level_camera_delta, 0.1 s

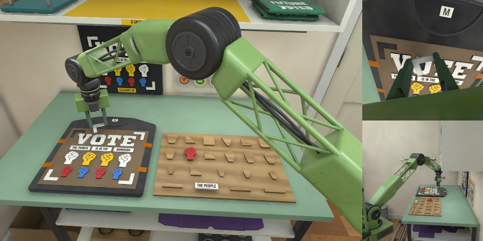R -306 590 735, 1 100 0, 94 -1 35, 43. Base. Camera 648, 1 61 80, 100 -2 0

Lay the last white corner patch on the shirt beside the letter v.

R453508505501520501499 B500500500
